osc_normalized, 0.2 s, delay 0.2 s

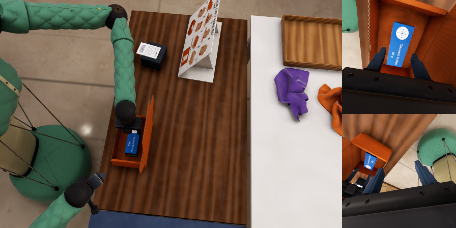R 552 -266 196, 1 42 -91, -71 -63 -30, 70. L 652 -6 124, 1 -1 -100, 100 -1 1, 58. Base. Camera 882 -521 1480, -4 42 -91, 99 10 0

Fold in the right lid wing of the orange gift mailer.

[0.000, 0.003, 0.001, 0.000, 0.000, 0.000, -0.28, 0.033, 0.155, 0.183, -0.203, -0.001, -0.001, -0.05, 0.000, 0.000, 0.000]
